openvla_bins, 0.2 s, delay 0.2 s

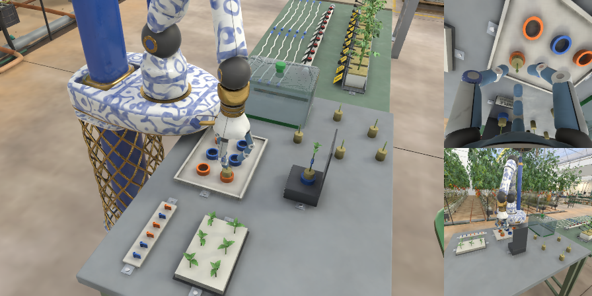R 21 24 953, -3 76 65, 43 -57 69, 38, tips 0 -27 146, 23 14 146, -23 14 146. Base. Camera 719, 3 -76 -65

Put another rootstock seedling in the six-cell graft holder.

163 118 140 128 130 126 69 128 128 128 128 128 128 128 128 128 128 128 128
